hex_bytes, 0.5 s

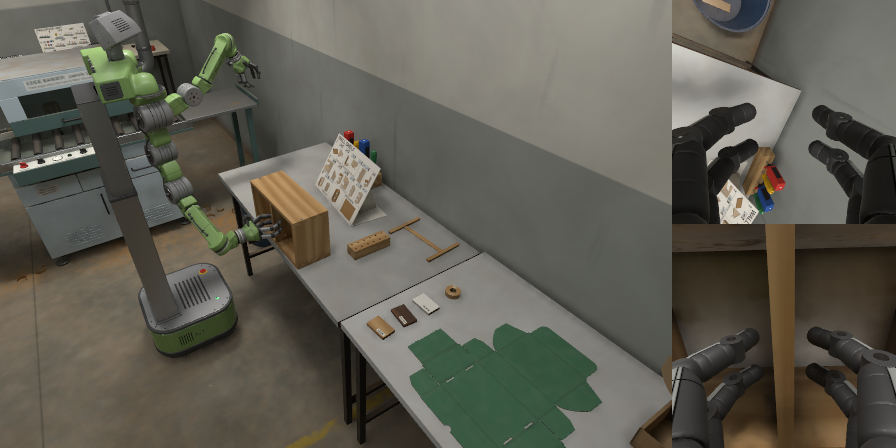R -295 1096 1538, 84 0 54, 54 0 -84, 40, tips 19 -28 146, 18 28 147, -18 28 147, -18 -28 146. L -470 754 2364, 38 87 32, 47 -48 74, 47, tips 18 31 146, 18 -32 146, -18 -32 147, -18 32 147. Base. Camera 1211, -2 59 81, 100 4 0

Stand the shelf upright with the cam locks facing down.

8007FEAB6800800800AF1800800800800800800800800800800800800800800800800800800A01800800800800800800800800800800800800800800800
